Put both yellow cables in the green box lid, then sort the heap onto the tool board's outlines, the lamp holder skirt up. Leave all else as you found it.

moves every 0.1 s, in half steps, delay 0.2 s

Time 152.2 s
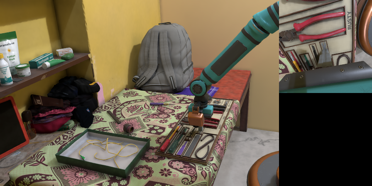C521 R561675563500600500590500456000

hold
R499474498
R498448501
R482414509500496500500
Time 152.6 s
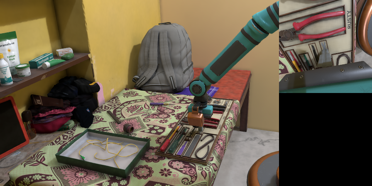C521 R561675563500600500590499456000

R462396523500492500510
R422412544500482500508
R386442564500476500504
R362474578500470500500
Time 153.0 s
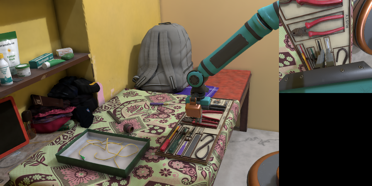C521 R557662565500600500591500459010

R351490585500466500504
R350496586503466501500
R350498585502466501505
R350498585502466501500
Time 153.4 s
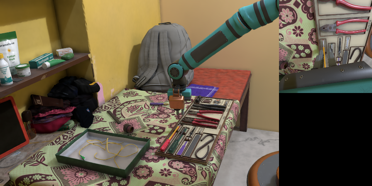C521 R532657579501600500597499477014

R349498585500466502504
R348498585500464502500
R349498585500466502504
R349498586500466502500
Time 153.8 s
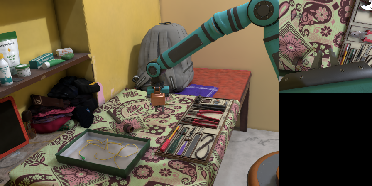C521 R510657591501600500600499494023

R349498584502466502505
R349498585502466502500
R350498584502466502504
R351498585502466502500
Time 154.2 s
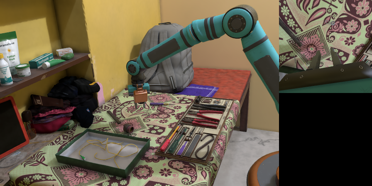C521 R485657605500600500599500513032

R354502584500466500503
R366518577500470500500
R386538562502474501500
R425552543501482503500
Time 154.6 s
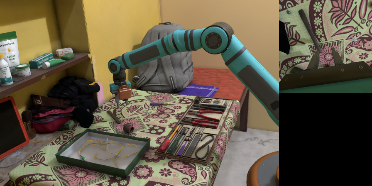C521 R460658619500600500595500532039

R461552523
R488534508
R497516501
hold
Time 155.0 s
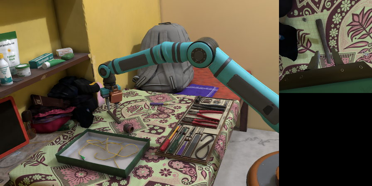C521 R447666626500600500591500542039

hold
R503498499
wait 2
R502508501500500500494
R501520503500500500492
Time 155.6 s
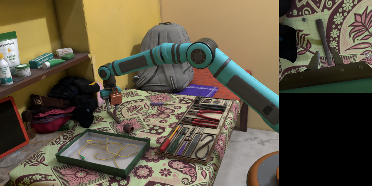C521 R447668626500600500591500542039

R501536503
R500544500
R500544500
R501536498
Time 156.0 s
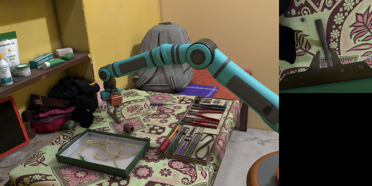C521 R447672627500600500591500542031

R503522499
hold
hold
hold
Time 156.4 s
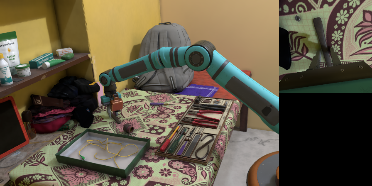C521 R447678627500600500591500542031

R501496498500500500469
hold
hold
hold
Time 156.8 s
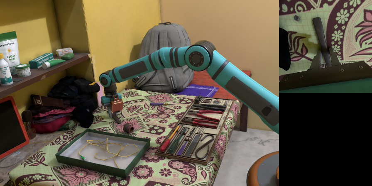C521 R447678627500600500591500542022

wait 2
R502480501
R502464501500498500500
R502440501
R501428498
R501430498
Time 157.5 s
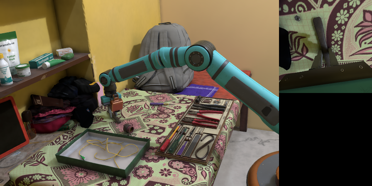C521 R447675627500600500591500542022

R501442498
R503462499
hold
R503490499
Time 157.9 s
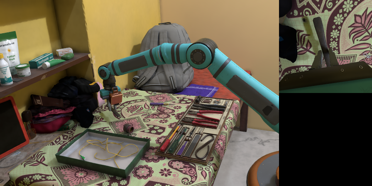C521 R447666627500600500591500542022

hold
hold
R504474497
R509456491500502500500
R536450466500510500500
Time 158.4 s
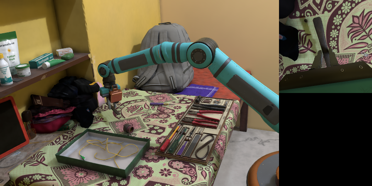C521 R447664627500600500591500542022

R567460436500518500500
R596476409500524500500
R614484394500528500500
R621492388500530500500
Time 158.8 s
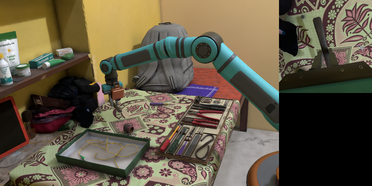C521 R453658621500600500593500537022

R623496383500532500500
R622496383500532500500
R624494383499532498500
R623494384498532498500
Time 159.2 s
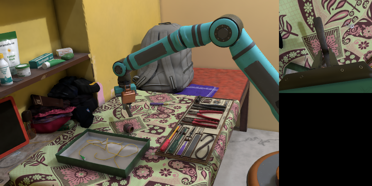C521 R472658603500600501598500520022

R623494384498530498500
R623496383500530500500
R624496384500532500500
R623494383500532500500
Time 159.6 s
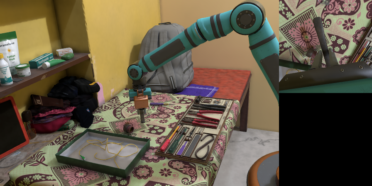C521 R495658582500600501600500501022

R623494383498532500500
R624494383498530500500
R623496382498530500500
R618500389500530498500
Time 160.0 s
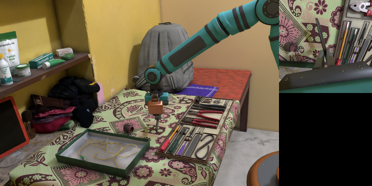C521 R512657565500600501599500484000

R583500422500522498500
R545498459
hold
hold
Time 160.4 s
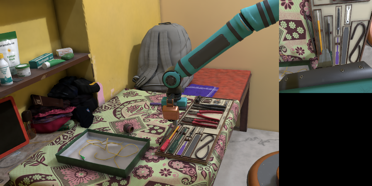C521 R529657549500600501595500470000

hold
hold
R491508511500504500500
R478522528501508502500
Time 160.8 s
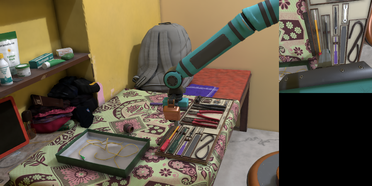C521 R530657548501600500595500469000

R458540552501514502500
R445554566501518502500
R446566567498518501500
R454572557498516501500
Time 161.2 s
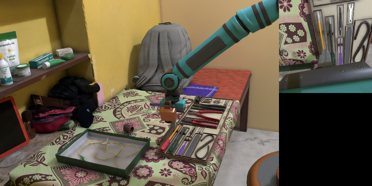C521 R526662553500600500593500464000

R472564536
R486550517
R496534506
R500522500
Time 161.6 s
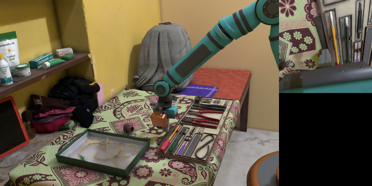C521 R518673562500600499590499457000

R500512500
hold
R495502503
R487502506
R480502510
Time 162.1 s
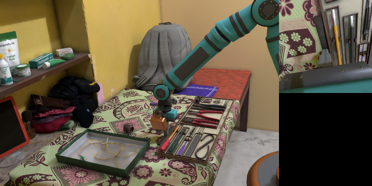C521 R518677562500600499590500456000

R480502510
R480502510
R482502509
R486502507
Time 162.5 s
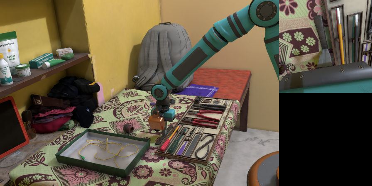C521 R515677564500600499590500456000

hold
hold
hold
R502496499503502501510
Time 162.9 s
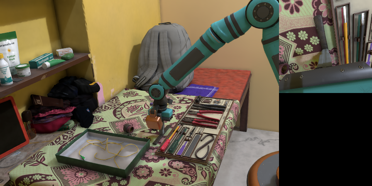C521 R513677565500600499590500456000

R503488501503502501524
R505484502
R505482502500500500507
R505486502500500500500
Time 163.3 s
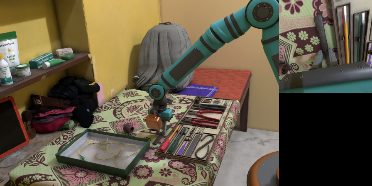C521 R512677565500600500590500456024

R503490501
R503492501
hold
hold
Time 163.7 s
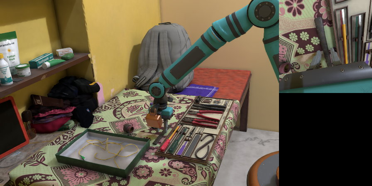C521 R513675566500600500590500456031

hold
R502506499
R502514499
R502520499
R502520499
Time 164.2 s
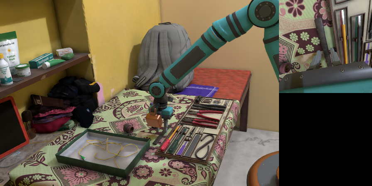C521 R513675566500600500590500456031

hold
hold
hold
R502498499500500500469
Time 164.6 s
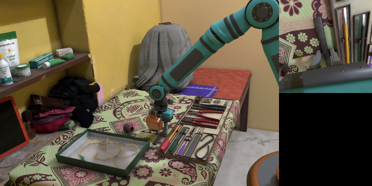C521 R513678566500600500590500456031

hold
hold
hold
hold
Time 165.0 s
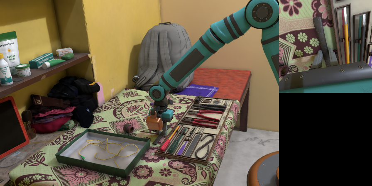C521 R513678566500600500590500456022

hold
R501482502
R501466502
R501442502
R502430499
R502430499
R502444499500502500500
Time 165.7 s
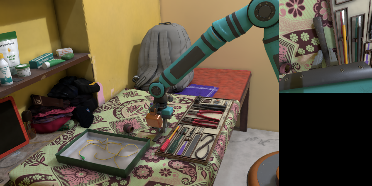C521 R513673566500600500590500456022

R502462499
hold
hold
hold
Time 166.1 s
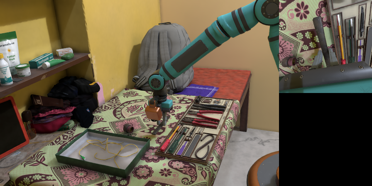C521 R513665566500600500589500455022

hold
R514494484
R532494466
R558490442
R577486423
R595486405498498501500
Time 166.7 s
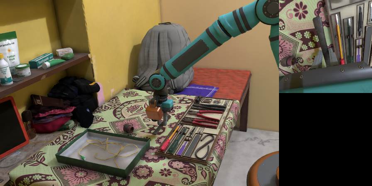C521 R516665563500600500589500455022

R605486393
R611486386
R607490391
R589508409
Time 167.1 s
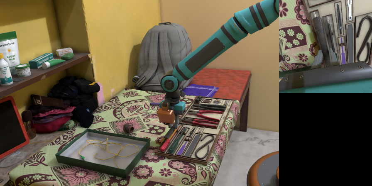C521 R529663550500600500590500456022

R564530435
R537546462
R518550482
R508540494
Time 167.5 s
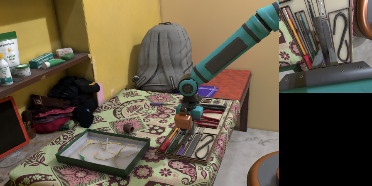C521 R545665534500600500590500456022

R502528499
R502520499
R502516499
R502510499
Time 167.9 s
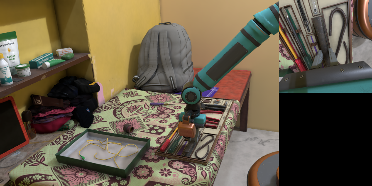C521 R546672533500600500590500456022

R502504499
hold
hold
hold
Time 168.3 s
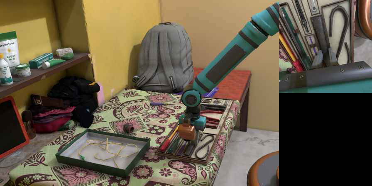C521 R546674533500600500590500456022

R501496502
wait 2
R503498501502500499510
R502498499502500499507
hold
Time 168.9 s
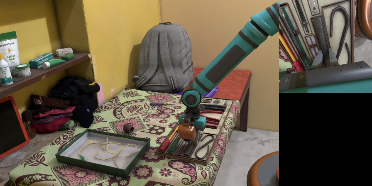C521 R546674533500600500590500456022

R502498499
R502494499
R502476499
R498450501
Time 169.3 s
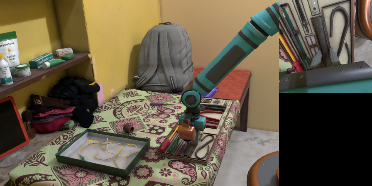C521 R546674533500600500590500456029

R482418509501494502500
R460400522503488501497
R418416542505476497500
R383448561507468497500
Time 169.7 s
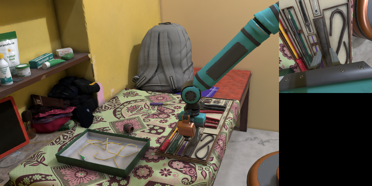C521 R545668533500600500590500456029

R357478573509462496497
R348494579512460498494
R346496578512458498500
R344496579512458499500
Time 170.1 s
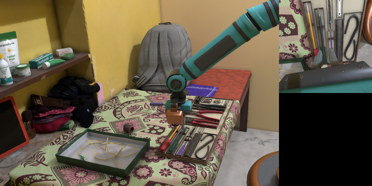C521 R529658542501600503596500471023

R344498579512458500500
R342498579512458501495
R344498579512458501500
R344498580512458502500
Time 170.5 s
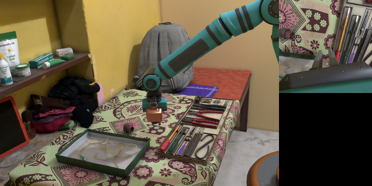C521 R503657555501600510600500494020

R343498579512458505500
R341498579511456505495
R341496579513456504500
R343496579513458505500
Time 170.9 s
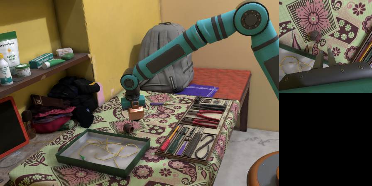C521 R474658569497599516598500521010

R341496578513458506500
R342496577510458506500
R340496577510456507500
R340498576510458507490
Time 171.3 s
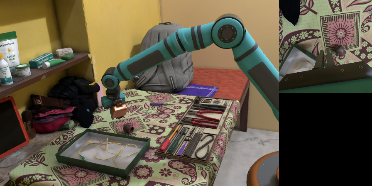C521 R448657582490597521590500544010

R341498577511458509500
R343500576510458510500
R355512572508462509500
R375526563506468508500
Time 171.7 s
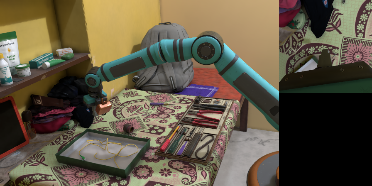C521 R425657593483596522579499562000

R410540546504480507500
R445544529
R475530514
R492514506
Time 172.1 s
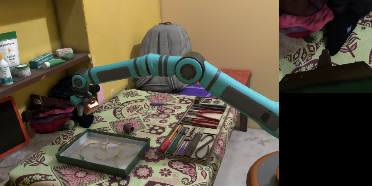C521 R402662605475594522565500576000

hold
hold
R502498499
hold
